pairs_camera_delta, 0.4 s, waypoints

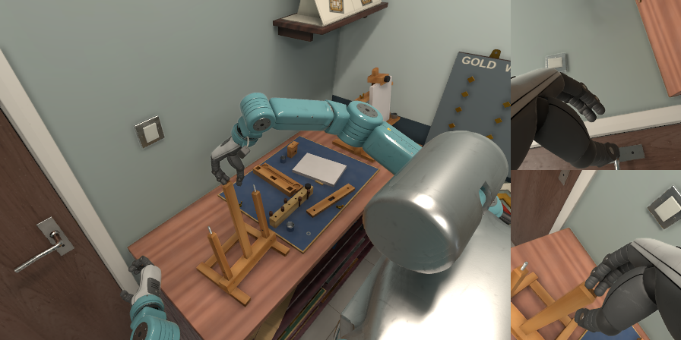R -65 28 806, 15 82 55, -88 -14 45, 27, tips 15 25 124, 23 67 124, 6 67 124. L -307 275 737, -78 20 59, -21 80 -56, 41, tips 15 -19 125, 23 -75 126, 6 -75 126. Base. Camera 1696, -6 -77 -64

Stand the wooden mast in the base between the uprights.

R: position x=+0 y=+1 z=+1 rotation rx=-0.6 ry=+1.3 rz=-1.7 grip=+7 thumb thumb_x=+0 thumb_y=+0 thumb_z=+0 index index_x=+2 index_y=+8 index_z=+2 middle middle_x=+1 middle_y=+5 middle_z=+3 | L: position x=-1 y=+0 z=+1 rotation rx=-0.1 ry=-0.2 rz=+0.1 grip=+1 thumb thumb_x=+0 thumb_y=+1 thumb_z=+0 index index_x=+0 index_y=-1 index_z=+0 middle middle_x=+0 middle_y=+0 middle_z=+0 | base forward=-1 left=+0 turn_left=+0.0
